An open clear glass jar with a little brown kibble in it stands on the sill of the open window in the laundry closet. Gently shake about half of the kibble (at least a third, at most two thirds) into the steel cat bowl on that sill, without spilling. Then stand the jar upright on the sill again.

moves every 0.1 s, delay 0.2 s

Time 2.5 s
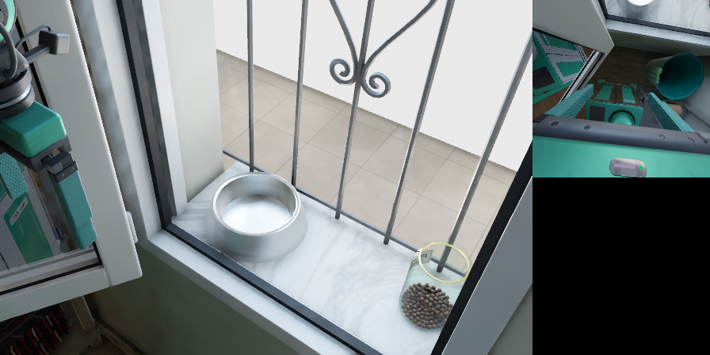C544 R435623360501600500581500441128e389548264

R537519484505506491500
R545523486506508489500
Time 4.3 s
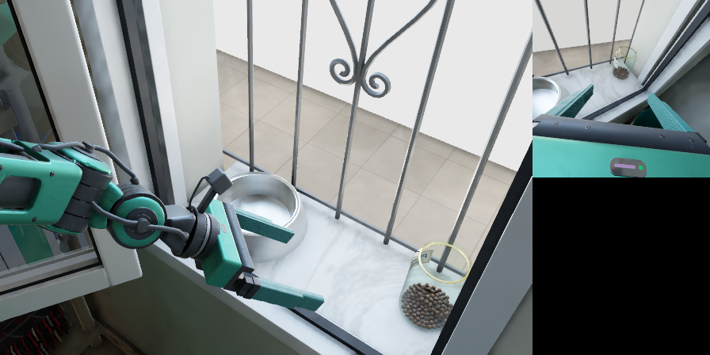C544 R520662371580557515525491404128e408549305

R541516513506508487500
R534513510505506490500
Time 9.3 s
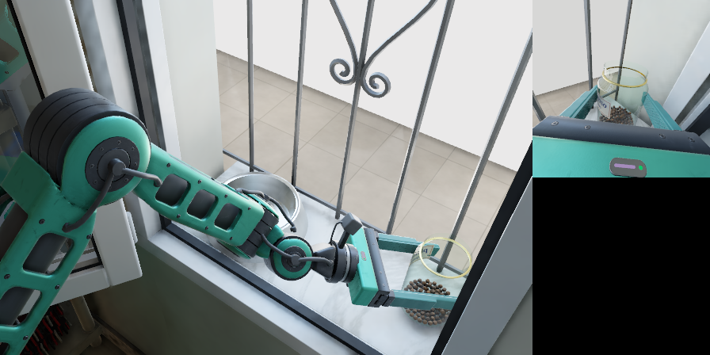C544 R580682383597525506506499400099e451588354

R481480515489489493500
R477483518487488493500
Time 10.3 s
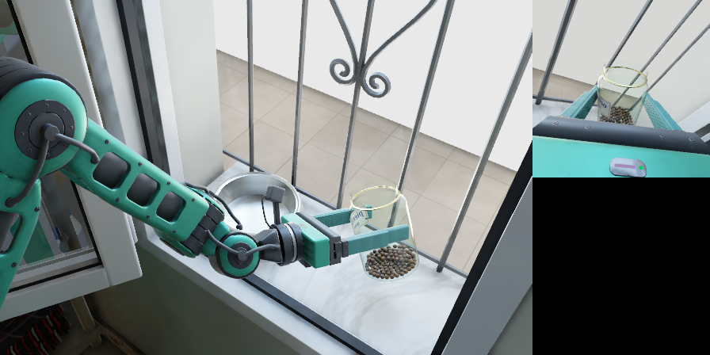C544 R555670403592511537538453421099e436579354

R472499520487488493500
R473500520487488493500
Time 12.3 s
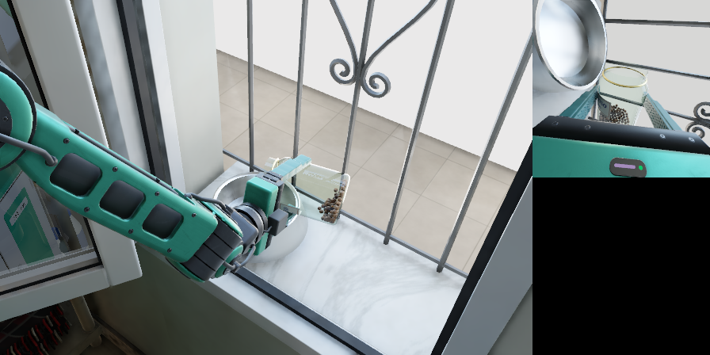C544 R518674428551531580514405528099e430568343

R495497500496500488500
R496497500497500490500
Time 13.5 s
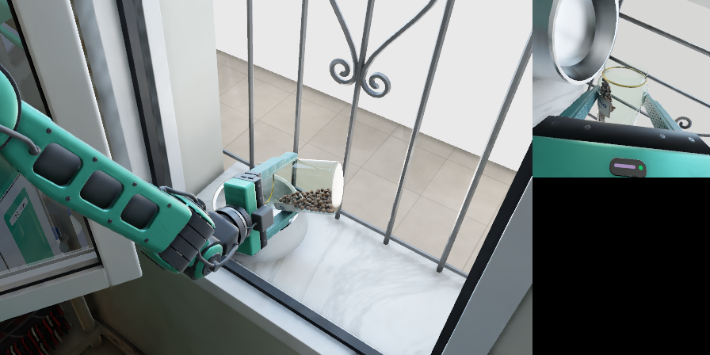C544 R516673429558524578491407535099e424569347

hold
hold
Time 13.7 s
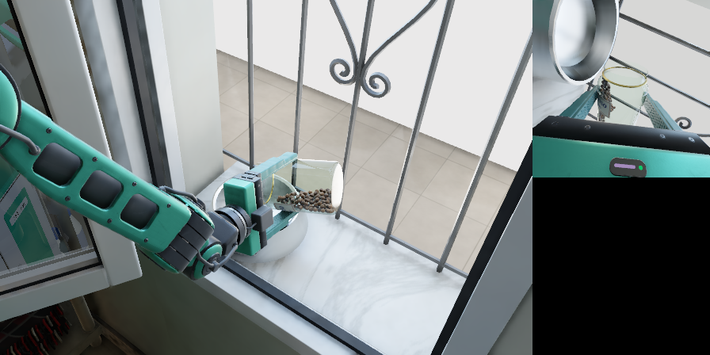C544 R516673429558524578491407535099e424569347

hold
hold
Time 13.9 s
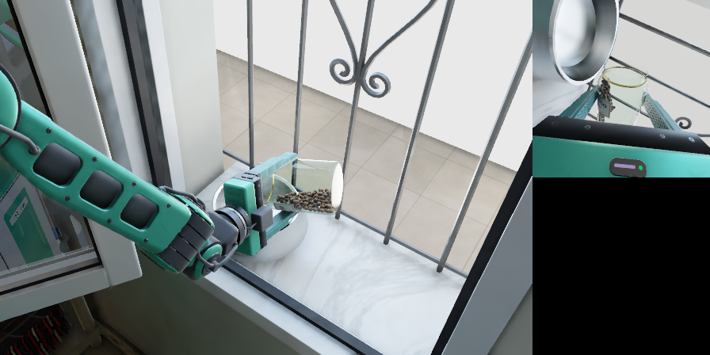C544 R516673429558524578491407535099e424569347

hold
hold
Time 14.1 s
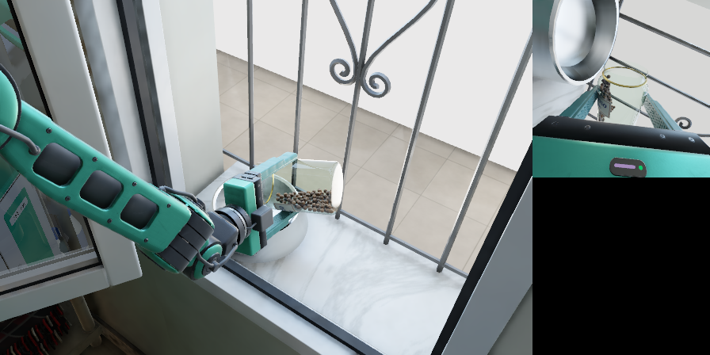C544 R516673429558524578491407536099e424569347

hold
hold
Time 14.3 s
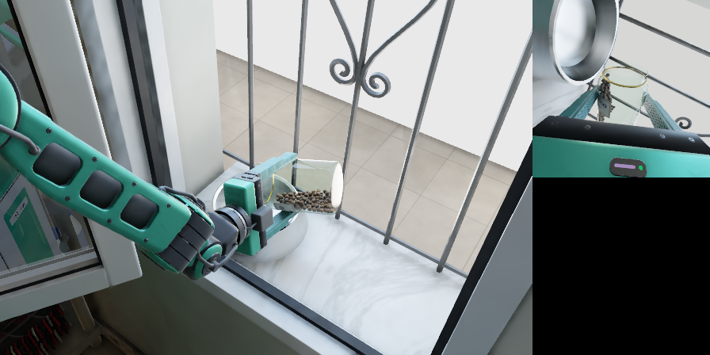C544 R516673429558524578491407535099e424569347

hold
R497497499498500494500
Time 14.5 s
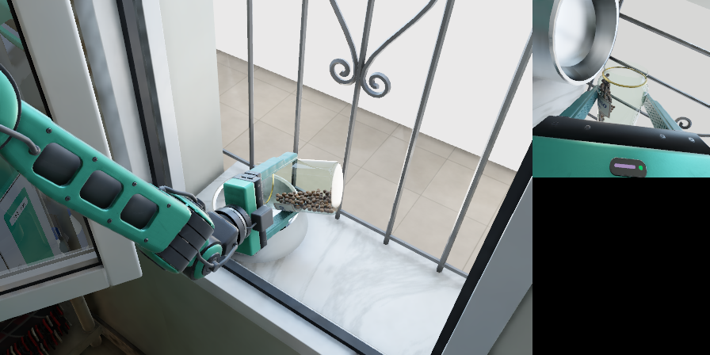C544 R516673429558524578491407535099e424569347

R495497500496500489500e493514522
R494497501496500487500
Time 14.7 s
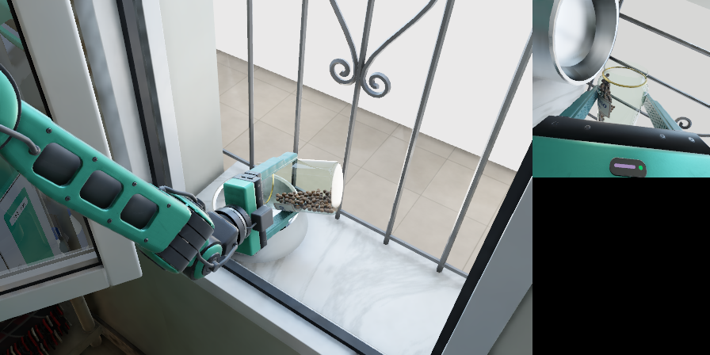C544 R516673429558524578490407536099e424569347

R496496500496500487500
R505492496497500490500
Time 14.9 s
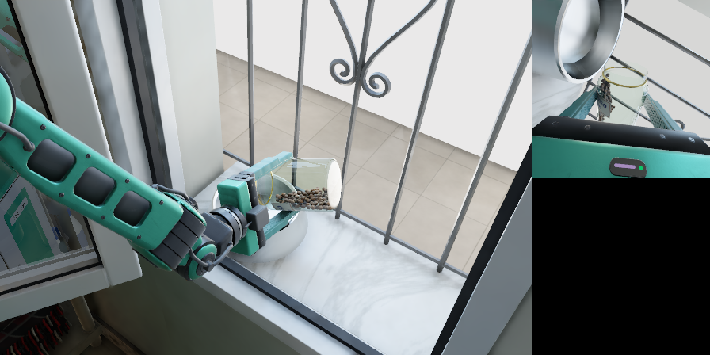C544 R515673429560521577482410539099e422570349

R513489494499500495500
R503496498500500498500
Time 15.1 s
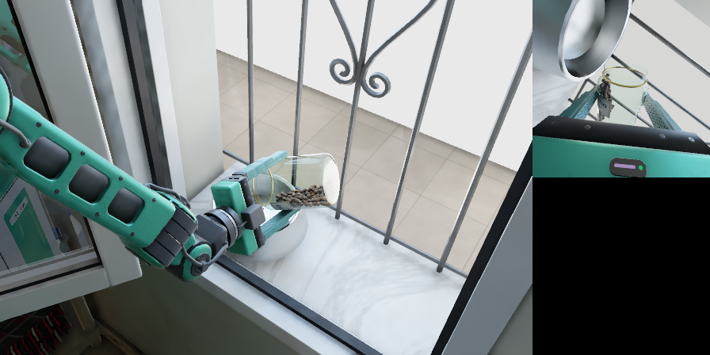C544 R514673430561518577473413541099e420571352

R488503503500500498500
R494498501500500497500
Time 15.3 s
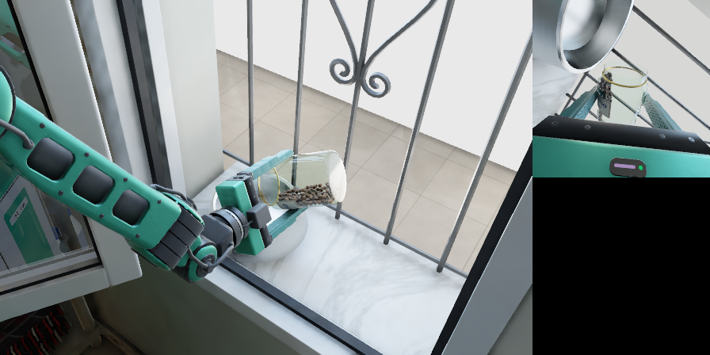C544 R518671428562517577471414542099e421571352

R509491495
R502496497499500498500
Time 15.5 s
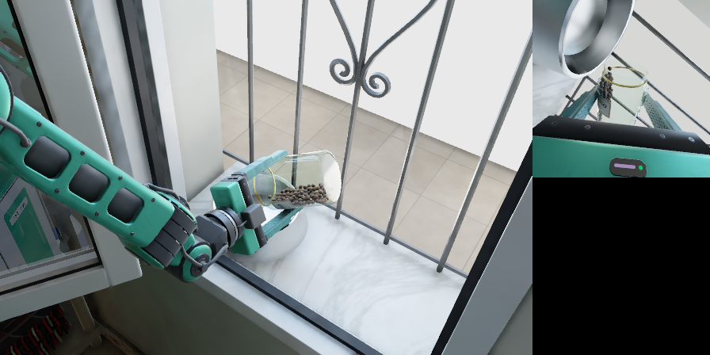C544 R514672430562516577470414542099e419572353

R488503503499500498500
R495499500499500498500
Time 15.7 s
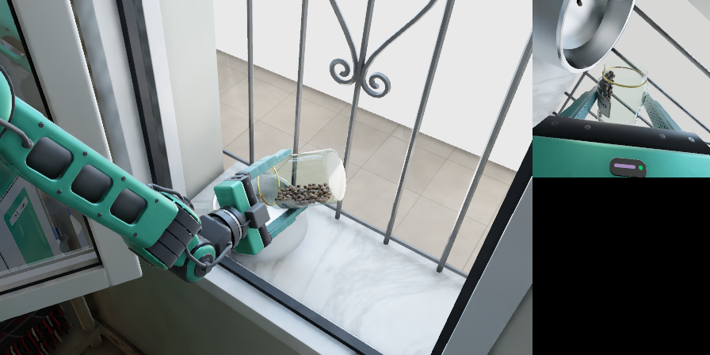C544 R517670428563515576469415542099e420571352

R509492495500500498500
R502496497500500498500
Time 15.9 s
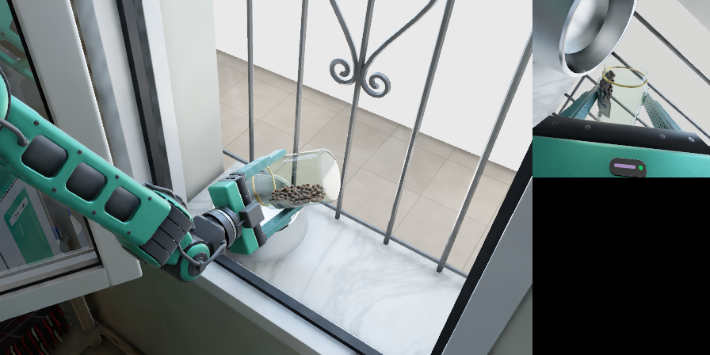C544 R514672430563515576468416543099e418572353

R488504503500500498500
R494499501500500498500
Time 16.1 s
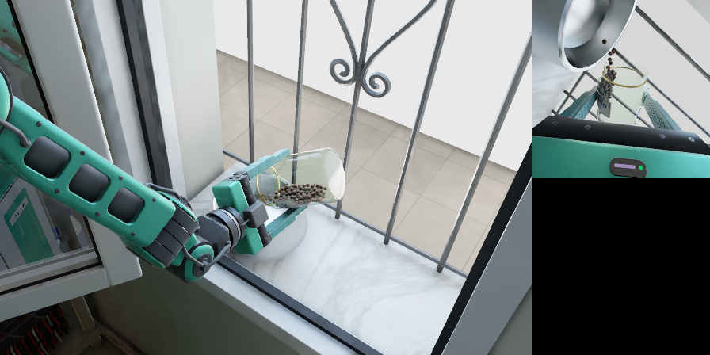C544 R517670429563515576467416543099e419572353

R509491495499500498500
R502495497499500498500
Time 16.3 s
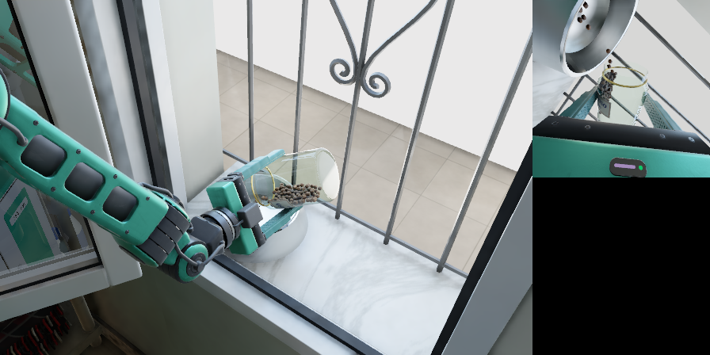C544 R513672430563514576466417543099e418572354

R489504502500500498500
R495500501500500498500
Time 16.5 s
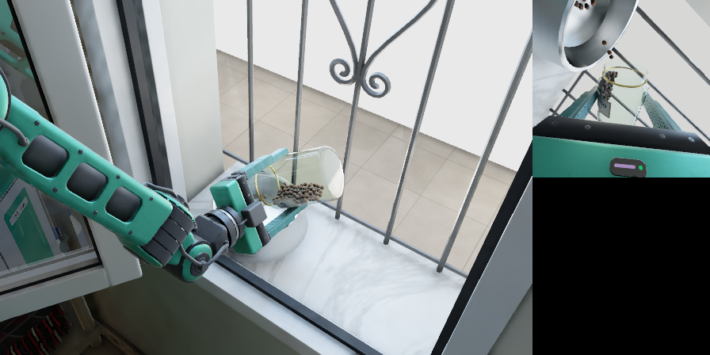C544 R516670429563514576465417544099e418572353

R509491496
R502496498500500498500
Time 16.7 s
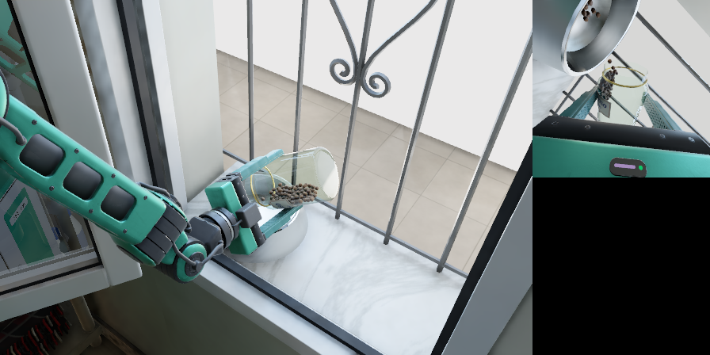C544 R513672430563513576464418544099e417572355

R488504502
R495500500500500499500
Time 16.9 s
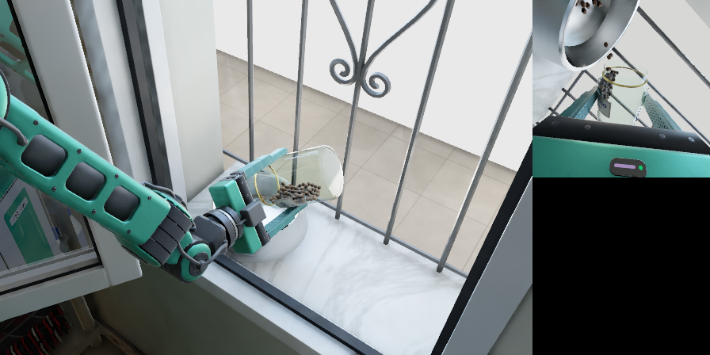C544 R516670429564513576464418545099e418572354

R509491495499500499500
R503496498499500498500
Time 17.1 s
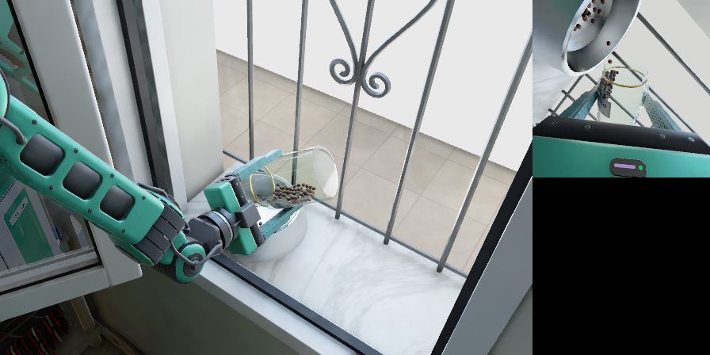C544 R513672430564512576463418544099e417573356

R488504503
R495500501
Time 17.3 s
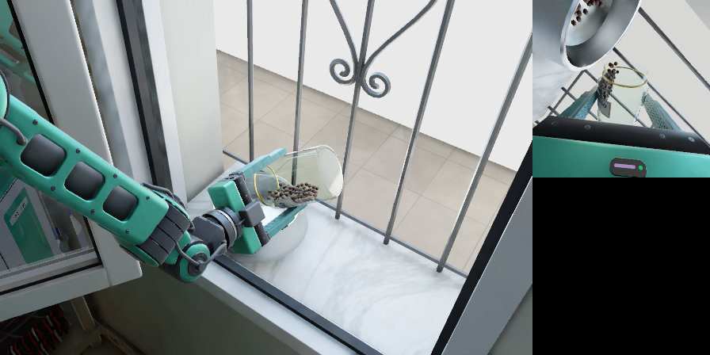C544 R515670429564513576463419545099e417572354

R510490495500500499500
R502495498
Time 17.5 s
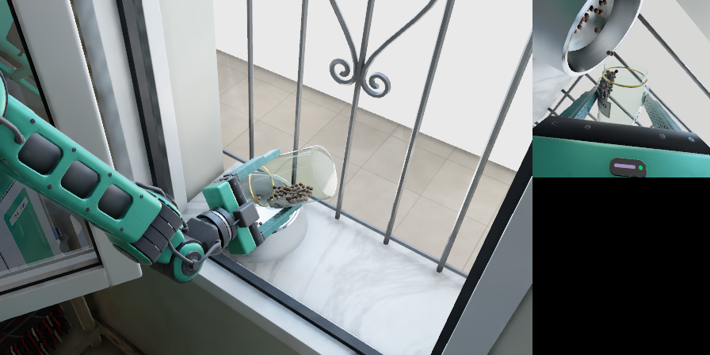C544 R512672430564512576462420545099e416573356

R488504502500500499500
R495500500500500498500
